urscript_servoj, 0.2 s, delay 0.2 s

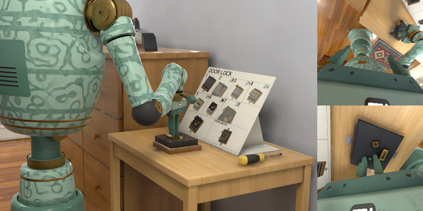R joints 1 23 -2 119 82 -144 161, 332 -310 852, 0 0 -100, -100 1 0, 18. L joints 81 10 -61 111 146 -140 144, 330 -19 1143, -12 -16 -98, -16 -97 18, 110. Torso joints 389. Base. Camera -1076 -1072 1237, 85 50 -18, 51 -86 1
servoj([0.0107, 0.4087, -0.0427, 2.0703, 1.4283, -2.5138, 2.8153]) # right
rq_move(212) # right
servoj([1.4125, 0.1691, -1.0687, 1.9391, 2.5471, -2.4477, 2.5056]) # left
rq_move(0) # left
set_torso([0.389])
set_base([0.000, 0.000, 0.0000])

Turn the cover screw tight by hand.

servoj([0.0162, 0.4828, -0.0912, 2.0696, 1.4440, -2.4419, 2.2232]) # right
rq_move(202) # right
servoj([1.4133, 0.1697, -1.0686, 1.9394, 2.5480, -2.4476, 2.5058]) # left
set_base([0.000, 0.000, -0.0001])
